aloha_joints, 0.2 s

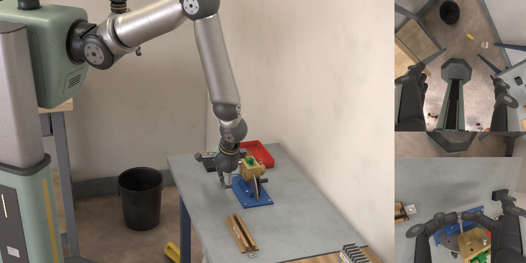R joints 9 124 -98 113 16 25 52, 141 -582 78, 30 24 -92, 72 58 39, 4, tips 0 -13 128, 23 81 144, 0 9 129, -23 84 142. L joints 131 3 -115 96 -63 38 -87, 484 -33 317, 0 0 -100, 0 -100 0, 126, tips 0 76 145, 23 -74 147, 0 -74 147, -23 -74 147. Torso joints 740. Base. Camera -1090 -1027 912, 82 35 -46, 40 -92 1
[2.285, 0.054, -2.014, 1.674, -1.097, 0.670, -1.521, 1.00, 0.000, 0.076, 0.145, 0.023, -0.074, 0.147, 0.000, -0.074, 0.147, -0.023, -0.074, 0.147, 0.154, 2.156, -1.705, 1.977, 0.272, 0.432, 0.905, 0.03, 0.000, -0.013, 0.128, 0.023, 0.081, 0.144, 0.000, 0.009, 0.129, -0.023, 0.084, 0.142, 0.740, 0.000, 0.000, 0.000]

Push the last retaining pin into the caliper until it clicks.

[2.284, 0.053, -2.015, 1.672, -1.097, 0.670, -1.522, 1.00, 0.000, 0.076, 0.145, 0.023, -0.074, 0.147, 0.000, -0.074, 0.147, -0.023, -0.074, 0.147, 0.218, 2.149, -1.765, 1.926, 0.362, 0.551, 0.932, 0.00, 0.000, -0.003, 0.121, 0.023, 0.080, 0.144, 0.000, -0.008, 0.118, -0.023, 0.081, 0.144, 0.740, 0.000, 0.000, 0.000]
